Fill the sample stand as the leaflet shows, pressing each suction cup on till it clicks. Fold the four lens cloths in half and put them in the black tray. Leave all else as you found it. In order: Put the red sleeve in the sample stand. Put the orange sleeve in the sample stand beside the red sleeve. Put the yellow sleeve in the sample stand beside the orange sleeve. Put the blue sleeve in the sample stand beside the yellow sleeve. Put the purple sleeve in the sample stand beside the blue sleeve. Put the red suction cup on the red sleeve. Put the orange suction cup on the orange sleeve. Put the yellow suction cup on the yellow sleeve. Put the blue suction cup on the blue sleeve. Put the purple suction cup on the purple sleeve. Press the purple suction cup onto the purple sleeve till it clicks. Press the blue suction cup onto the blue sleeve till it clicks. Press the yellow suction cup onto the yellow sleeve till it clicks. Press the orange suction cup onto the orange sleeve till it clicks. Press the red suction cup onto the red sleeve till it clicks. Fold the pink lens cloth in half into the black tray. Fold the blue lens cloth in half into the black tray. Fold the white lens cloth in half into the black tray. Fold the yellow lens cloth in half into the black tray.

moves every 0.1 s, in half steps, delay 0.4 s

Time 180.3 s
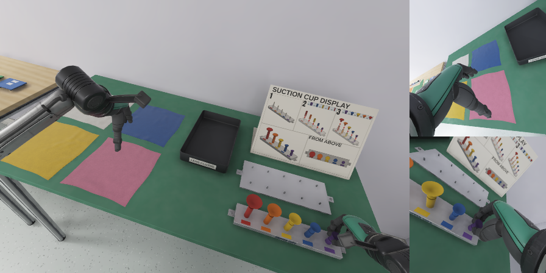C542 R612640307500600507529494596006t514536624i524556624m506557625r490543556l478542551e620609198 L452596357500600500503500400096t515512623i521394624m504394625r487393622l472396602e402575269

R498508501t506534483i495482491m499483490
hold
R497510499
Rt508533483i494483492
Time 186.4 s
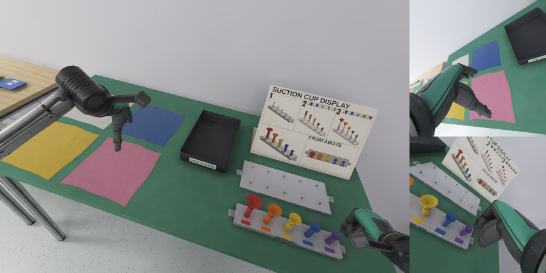C542 R613628307505599516528484594000t523546581i517549625m506544575r490540566l478538561e619610197 L452596357500600500503500400096t515512623i521394624m504394625r487393622l472396602e402575269

hold
R500502500
hold
hold
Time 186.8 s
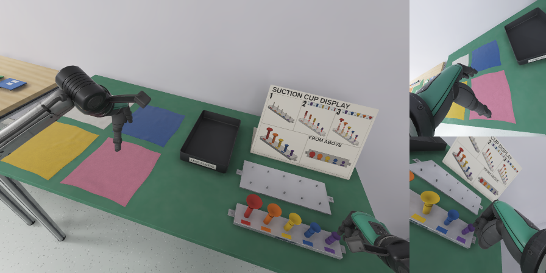C542 R612631307505599516528483594000t521544580i517548625m506544574r490540566l478538560e618611195 L452596357500600500503500400096t515512623i521394624m504394625r487393622l472396602e402575269

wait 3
R502500499
R502504499
R500508500
R500510500e501496497
R500510500
R500510500
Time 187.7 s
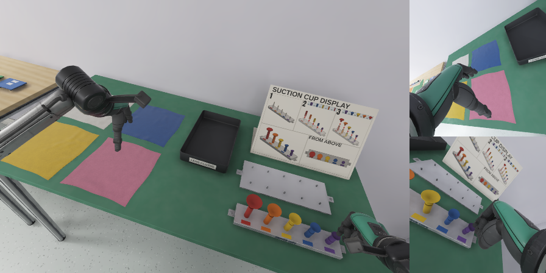C542 R612632307505599516528483594000t521544580i517548625m506544574r490540566l478538560e617611195 L452596357500600500503500400096t515512623i521394624m504394625r487393622l472396602e402575269

R500510500500502500500
R502512499
R502514499
R502516499
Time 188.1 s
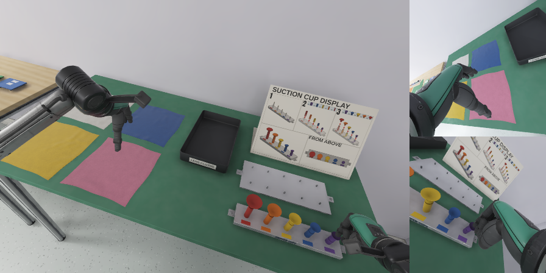C542 R613634307505599516528483594000t521544580i517548625m506544574r490540566l478538560e617611194 L452596357500600500503500400096t515512623i521394624m504394625r487393622l472396602e402575269

R502518499
R502522499
R502524499
R501524497i500499500
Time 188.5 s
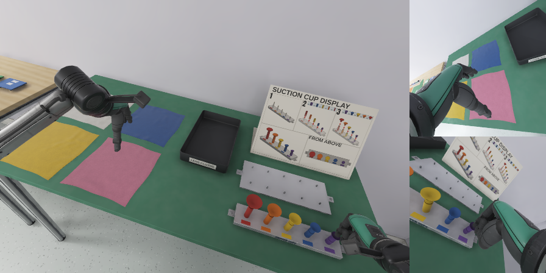C542 R613634307505598517529482594000t521544580i517547624m506544574r490540566l478538560e617611194 L452596356500600500503500400096t515512623i521394624m504394625r487393622l472396602e402575269

R503526497
R503528497
R503530497
R503532497
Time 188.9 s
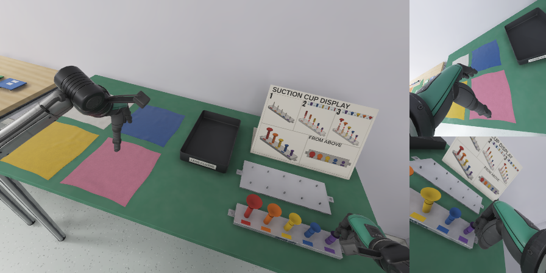C542 R612635308505598518529481594000t521544580i517549625m506544574r490540566l478538560e617612194 L452596356500600500503500400096t515512623i521394624m504394625r487393622l472396602e402575269

R503502503500500500500
hold
L503500503
hold
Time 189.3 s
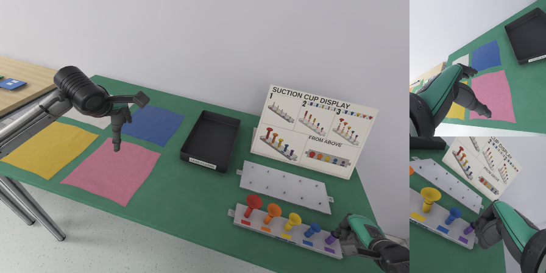C542 R612635308506598519529480594000t521544580i517548625m506544574r490540566l478538560e617612194 L452596356500600500503500400096t515512623i521394624m504394625r487393622l472396602e402575269

hold
Ri499502501
R502506499i499503501
hold
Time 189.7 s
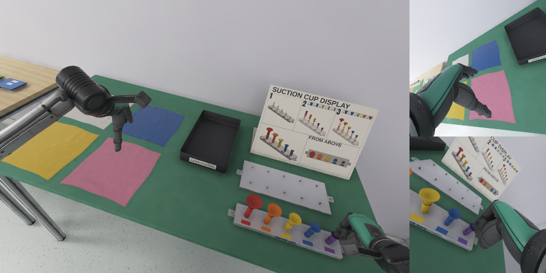C542 R613634308506598520529480594000t521544580i518546624m506544574r490540566l478538560e616612194 L452596357500600500503500400096t515512623i521394624m504394625r487393622l472396602e402575269

hold
hold
hold
R502508499i499502501
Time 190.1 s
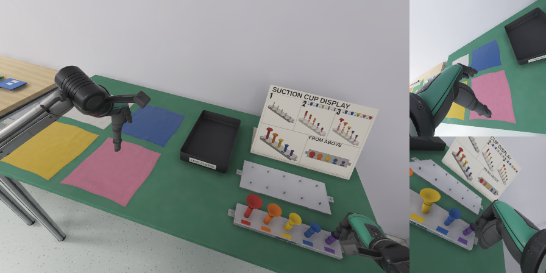C542 R613634308506598519529480594000t521544580i517547624m506544574r490540566l478538560e616612194 L452596356500600500503500400096t515512623i521394624m504394625r487393622l472396602e402575269

R501512497
R501514496
R501514496i499503501
R502514495
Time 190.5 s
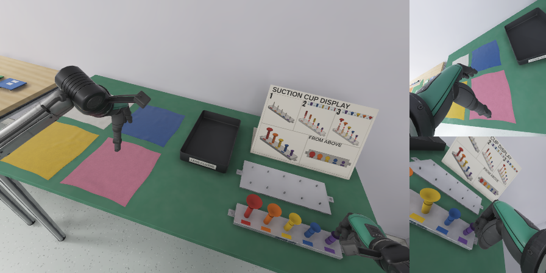C542 R613634308506598519529480594000t521544580i517547624m506544574r490540566l478538560e616612194 L452596356500600500503500400096t515512623i521394624m504394625r487393622l472396602e402575269

hold
R503516497i500499500
Ri500498499
Ri500497499
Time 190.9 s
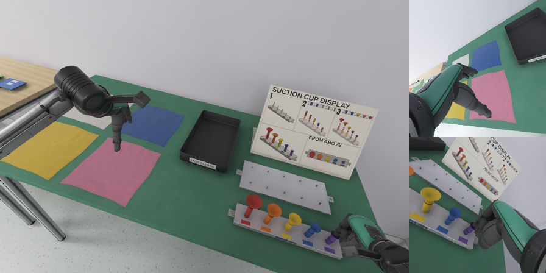C542 R612635308506598520528479594000t521544580i517550625m506544574r490540566l478538560e616612193 L452596356500600500503500400096t515512623i521394624m504394625r487393622l472396602e402575269

R504516499i500498499
Ri500498499
hold
Ri500496499
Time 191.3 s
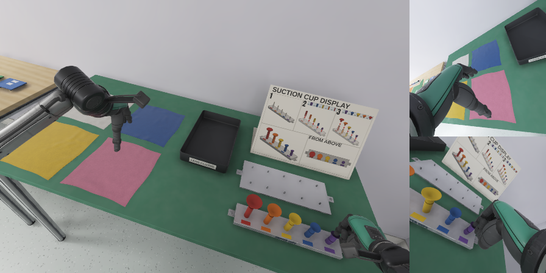C542 R612635307506598520528479593000t521544580i517552626m506544574r490540566l478538560e616613193 L452596356500600500503500400096t515512623i521394624m504394625r487393622l472396602e402575269

Ri501495499
Ri501495498
Ri501494498
hold
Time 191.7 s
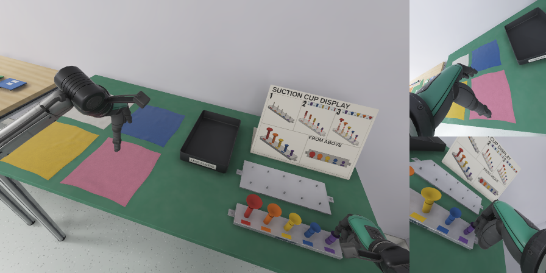C542 R612635307506598521528479593000t521544580i517552625m506544574r490540566l478538560e616613193 L452596356500600500503500400096t515512623i521394624m504394625r487393622l472396602e402575269

R502504499498500501500i500495499
R503508497496500501500i501494498
R503506497i501493498
R501500497
